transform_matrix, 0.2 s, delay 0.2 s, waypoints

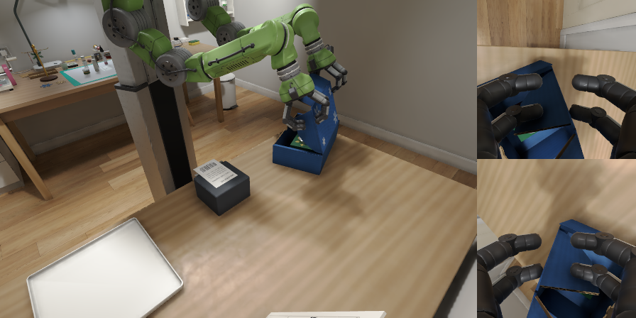R 598 -125 175, 46 -1 -89, -85 -29 -44, 27, tips 19 -22 131, 18 22 131, -18 22 130, -18 -23 131. L 605 125 178, 47 -1 -88, 83 -32 45, 28, tips 19 22 131, 18 -22 131, -18 -22 131, -18 22 131. Base. Camera 729 -802 554, -39 70 -59, 89 45 -6
right matrix: 0.256 -0.848 0.464 0.598 -0.956 -0.292 -0.007 -0.125 0.142 -0.441 -0.886 0.175; gripper: 0.027; thumb: 0.019 -0.022 0.131; index: 0.018 0.022 0.131; middle: -0.018 0.022 0.130; ring: -0.018 -0.023 0.131
left matrix: 0.288 0.835 0.470 0.605 0.947 -0.322 -0.009 0.125 0.144 0.447 -0.883 0.178; gripper: 0.028; thumb: 0.019 0.022 0.131; index: 0.018 -0.022 0.131; middle: -0.018 -0.022 0.131; ring: -0.018 0.022 0.131
base: 0.000 0.000 0.000

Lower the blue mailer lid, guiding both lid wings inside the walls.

right matrix: 0.254 -0.850 0.461 0.574 -0.957 -0.291 -0.009 -0.123 0.142 -0.439 -0.887 0.155; thumb: 0.019 -0.021 0.131; middle: -0.018 0.022 0.131; ring: -0.018 -0.021 0.131
left matrix: 0.293 0.835 0.466 0.580 0.946 -0.325 -0.012 0.126 0.141 0.444 -0.885 0.158; gripper: 0.029; index: 0.018 -0.021 0.131; middle: -0.018 -0.021 0.130
base: -0.001 0.000 0.000
